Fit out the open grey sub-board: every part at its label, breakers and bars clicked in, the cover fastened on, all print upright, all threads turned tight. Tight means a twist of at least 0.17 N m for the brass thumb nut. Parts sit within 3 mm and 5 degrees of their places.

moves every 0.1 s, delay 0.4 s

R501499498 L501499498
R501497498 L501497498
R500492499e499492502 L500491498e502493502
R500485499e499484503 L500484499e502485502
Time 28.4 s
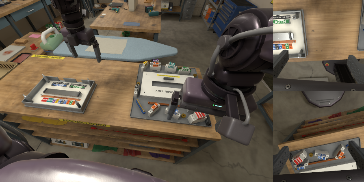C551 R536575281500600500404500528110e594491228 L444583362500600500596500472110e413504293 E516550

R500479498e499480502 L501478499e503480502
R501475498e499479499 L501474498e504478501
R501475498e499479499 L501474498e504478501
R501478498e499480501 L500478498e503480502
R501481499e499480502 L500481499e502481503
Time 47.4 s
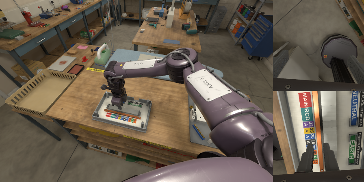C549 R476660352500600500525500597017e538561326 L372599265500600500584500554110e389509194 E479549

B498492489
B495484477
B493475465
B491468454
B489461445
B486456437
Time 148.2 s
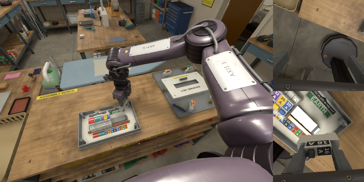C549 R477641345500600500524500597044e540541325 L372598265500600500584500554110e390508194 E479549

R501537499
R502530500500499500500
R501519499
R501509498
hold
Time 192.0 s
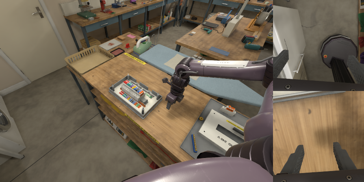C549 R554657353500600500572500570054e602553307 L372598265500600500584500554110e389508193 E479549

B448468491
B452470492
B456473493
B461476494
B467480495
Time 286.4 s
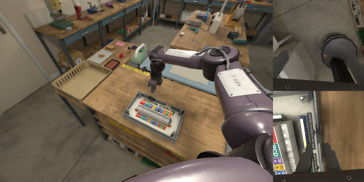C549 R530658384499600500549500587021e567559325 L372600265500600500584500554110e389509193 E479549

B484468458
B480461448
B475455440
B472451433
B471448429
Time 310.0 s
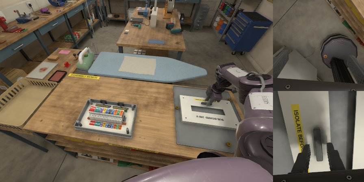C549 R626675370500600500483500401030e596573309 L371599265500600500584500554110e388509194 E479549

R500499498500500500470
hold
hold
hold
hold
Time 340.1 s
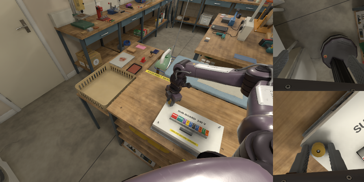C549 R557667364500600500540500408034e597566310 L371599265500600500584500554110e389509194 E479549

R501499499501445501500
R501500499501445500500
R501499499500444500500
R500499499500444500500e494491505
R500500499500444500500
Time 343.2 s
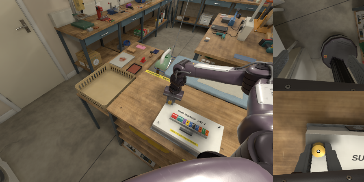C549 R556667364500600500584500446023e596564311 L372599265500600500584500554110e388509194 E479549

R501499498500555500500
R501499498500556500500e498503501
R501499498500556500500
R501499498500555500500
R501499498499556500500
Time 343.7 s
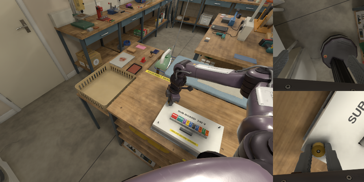C549 R556667364500600500494500400023e597567310 L372599265500600500584500554110e389509194 E479549

R501499498499556500500
R501498498500555500500
R501498498500552500500
R501498498500532500500e498502501
R500498498500511500500
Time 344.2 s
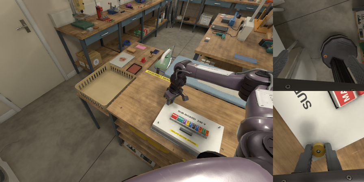C549 R557667364500600500409500458023e597570309 L372599265500600500584500554110e389509193 E479549

hold
hold
R500498498500499500511
hold
hold
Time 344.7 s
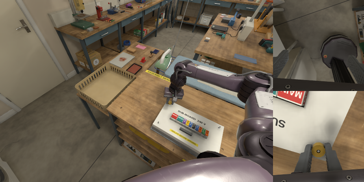C549 R557667364500600500402500518023e597572308 L372599265500600500584500554110e388509193 E479549

hold
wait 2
R500500499500496500500
R500500499500476500500
R500499499500455500500
R500499499500446500500e497494504
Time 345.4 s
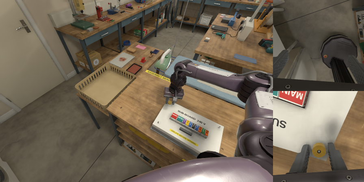C549 R557667364500600500401500517034e597572308 L372599265500600500584500554110e388509194 E479549

R501500499500444500500
R500499499500444500500
R500499499500444500500
R500499499500444500500
R500499499500444500500e497493504
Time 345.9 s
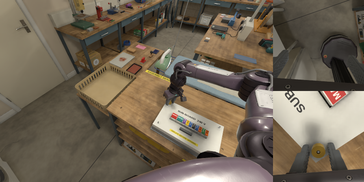C549 R556667364500600500413500452034e597570309 L371599265500600500584500554110e388509194 E479549

R500500499500444500500
R501499499500444500500
R500499499500444501500
R500499499500444501500
R501500499501444500500e497492503
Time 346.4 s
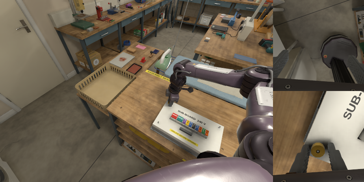C549 R556667364500600500501500400034e597567310 L371599265500600500584500554110e388509194 E479549

R501500499501444500500
R500499499500444500500
R500499499500445500500
R500499499500445500500
R501499499500444500500e496492503
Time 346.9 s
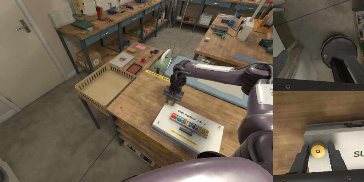C549 R557668364500600500588500453034e596564311 L371599265500600500584500554110e388509194 E479549

R501500499500444500500
R500499499500444500500
R500499498500444500500
R500499499500448501481
R501500499500468501500
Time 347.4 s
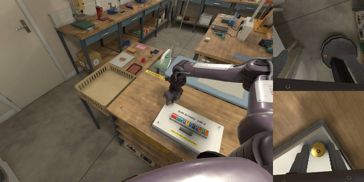C549 R557667364500600500584500555034e595560312 L372599265500600500584500554110e388509194 E479549

R501500499501489500500
hold
hold
hold
R500499498499504500500
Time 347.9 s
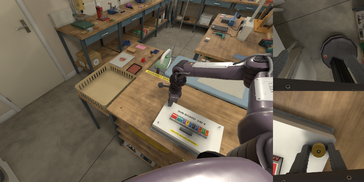C549 R557668364500600500517500599034e594558313 L372599265500600500584500554110e388509194 E479549

R500499498499524500500e496501503
R500499498500545500500
R500499498500554500500
R500499498500556500500
R500499499500555500500
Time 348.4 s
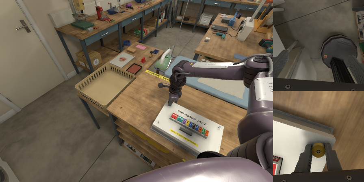C549 R557668364500600500524500597023e594558313 L371599265500600500584500554110e388509194 E479549

R500499499500555500500
R500499499500556500500e498504501
R500499499500556500500
R501498499500555500500
R501498499500555500500
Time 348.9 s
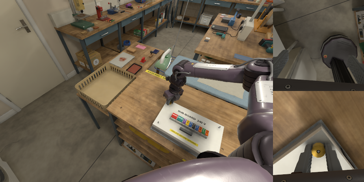C549 R556667364500600500595500530023e595561312 L371599265500600500584500554110e388509194 E479549

R501498499500556500500
R501498499500556500500
R501498499500556500500
R501498499500556500500e498503501
R501498498500555500500
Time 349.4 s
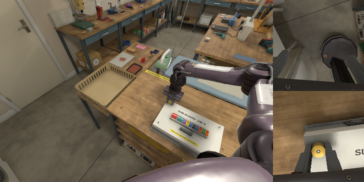C549 R557667364500600500573500431023e596564311 L372599265500600500584500554110e388509194 E479549

R501498498500555500500
R501498498500556500500
R501498498500556500500
R501498498500556500500
R501498498500555500500e497503502
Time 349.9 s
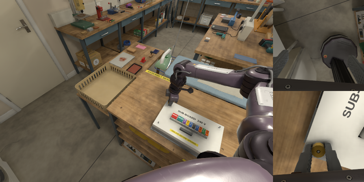C549 R557667364500600500475500403023e597567310 L372599265500600500584500554110e389509193 E479549

R501498498500555500500
R501498498500552500500
R501498498500532500500
R501498498500511500500
hold
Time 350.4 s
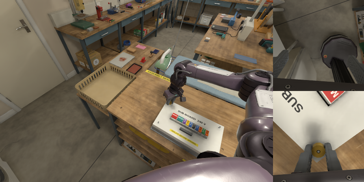C549 R557668364500600500403500475023e597570308 L372599265500600500584500554110e389509193 E479549

hold
R500498498500499500511
hold
hold
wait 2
R500499499
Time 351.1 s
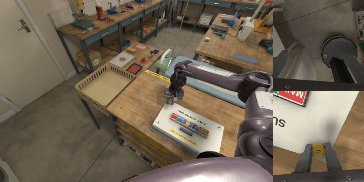C549 R557668364500600500401500515023e598571308 L372599265500600500584500554110e389509193 E479549

R500500499500496500500
R500500499500476500500
R500499499500455500500
R500499499500446500500
R500499499500444500500e496494505
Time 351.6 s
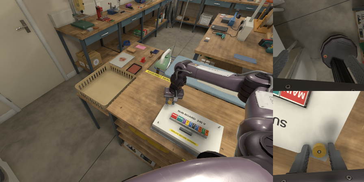C549 R557667364500600500401500514034e597571308 L371599265500600500584500554110e388509194 E479549

R500499499500444500500
R500499499500444500500
R500500499500444500500
R501500499500444500500
R501500498500444500500e496493505
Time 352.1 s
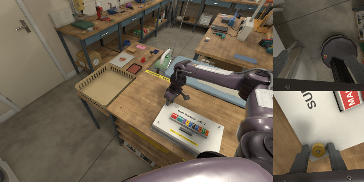C549 R556667364500600500434500425034e597569310 L371599265500600500584500554110e388509194 E479549

R500499499501444500500
R500499499501444501500
R501499499500445500500
R501499499500445500500
R500499499500444500500
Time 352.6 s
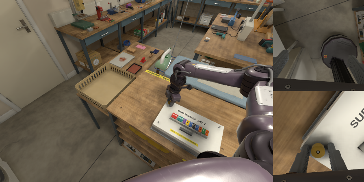C549 R556667364500600500525500403034e596566310 L371599265500600500584500554110e388509194 E479549

R500500499500444500500e496492503
R500499499500444500500
R500499499500444500500
R501500498500444500500
R501499499500444501500
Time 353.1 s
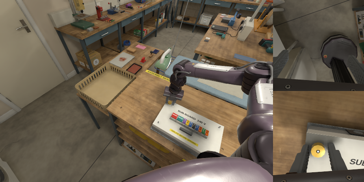C549 R556667364500600500597500475034e596564311 L371599265500600500584500554110e388509194 E479549

R500499499500444501500e495491504
R500499499501445500500
R500499499501448500481
R500499499500468500500
R500499499500489500500
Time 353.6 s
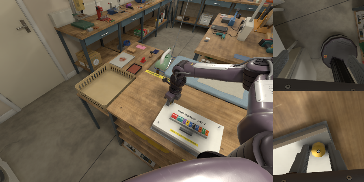C549 R557668364500600500568501573034e595560313 L372599265500600500584500554110e388509194 E479549

hold
R501500498
hold
R501500498500505500500
R501500498500525500500
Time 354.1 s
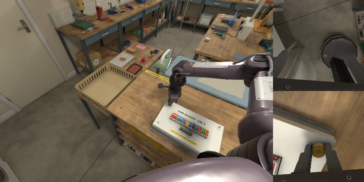C549 R556667364500600500514500599023e594557314 L372599265500600500584500554110e388509194 E479549

R501500498500546500500
R501500498500555500500
R501500498500557500500
R501500498500557500500e499505500
R501500498500557500500
R501500498500557500500
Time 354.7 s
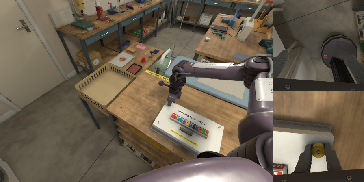C549 R556667364500600500548500588023e595559313 L372599265500600500584500554110e389509194 E479549

R501500498500557500500
R500500498500557500500
R500500498500558500500
R500500498500557500500e499506499
R500499498500557500500
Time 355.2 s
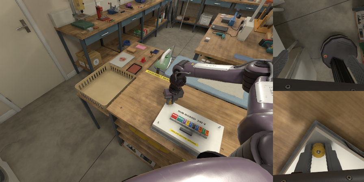C549 R557667364500600500600500498023e596562312 L372599265500600500584500554110e389509194 E479549

R500499498500557500500
R500499498500557500500e498505501
R500499498500557500500
R500499498500557500500
R500499498500557500500
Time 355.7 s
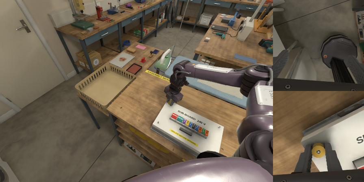C549 R557668364500600500544500410023e596566310 L371599265500600500584500554110e388509194 E479549

R500499498500556500500
R500499499500557500500e498504500
R500499499500555500500
R500499499500545500500
R500499499500534500500
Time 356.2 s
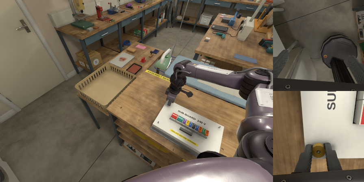C549 R557667364500600500441500419023e597569309 L372599265500600500584500554110e388509193 E479549

R500499499500525500500
R501499499501517500500
R501499499501509500500
R501499499500504500500
hold
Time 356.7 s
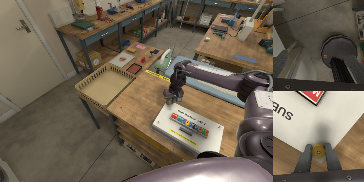C549 R556668364500600500400500496023e597571309 L371599265500600500584500554110e388509194 E479549

hold
hold
R501499499500501500512
hold
hold
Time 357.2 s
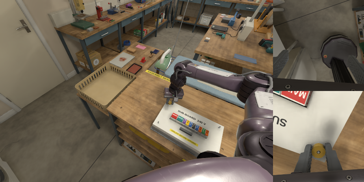C549 R557668364500600500401500511024e597572308 L372599265500600500584500554110e389509194 E479549

hold
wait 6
R499499499
hold
hold
hold
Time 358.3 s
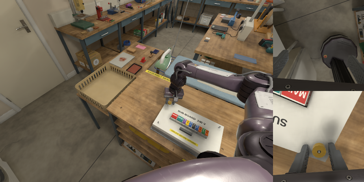C549 R557667364500600500401500512036e597572308 L371599265500600500584500554110e388509194 E479549

R500491499
R500481499
R500478499
R500480499
R501487499
hold
